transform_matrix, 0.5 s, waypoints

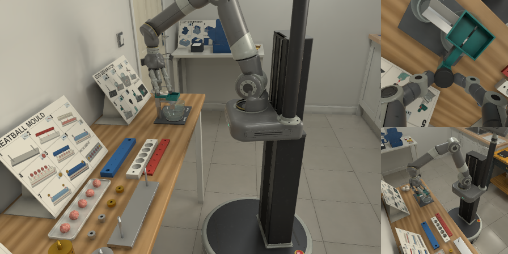R 490 -238 1043, 0 0 -100, -37 93 0, 30, tips 0 -29 176, 30 122 159, 0 24 178, -30 123 159. Base. Camera 331 1247 1556, 0 -89 -45, -100 2 -5
matrix: -0.927 -0.375 0.000 0.490 -0.375 0.927 0.002 -0.238 0.000 0.002 -1.000 1.043; gripper: 0.030; thumb: 0.000 -0.029 0.176; index: 0.030 0.122 0.159; middle: 0.000 0.024 0.178; ring: -0.030 0.123 0.159
base: 0.000 0.000 0.000

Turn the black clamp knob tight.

matrix: -0.837 0.547 0.001 0.489 0.547 0.837 0.000 -0.238 -0.001 0.001 -1.000 1.043; gripper: 0.015; thumb: 0.000 -0.007 0.169; index: 0.030 0.107 0.170; middle: 0.000 -0.003 0.167; ring: -0.030 0.107 0.169
